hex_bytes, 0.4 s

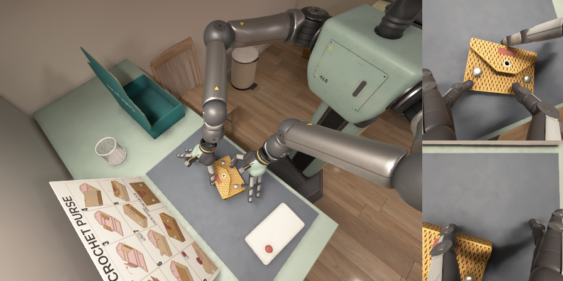R -95 745 301, -29 94 -19, -72 -9 69, 126, tips 0 -76 145, 23 102 130, 0 74 147, -23 102 130. L 63 733 271, -50 86 -9, -46 -18 87, 69, tips 0 44 144, 23 -102 130, 0 -43 145, -23 -102 130. Base. Camera 801, -5 86 51, 100 6 0

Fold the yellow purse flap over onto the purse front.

7D07DD7B280080080000080080080080080080080080080080080080080080080080080080062B800800800800800800800800800800800800800800800
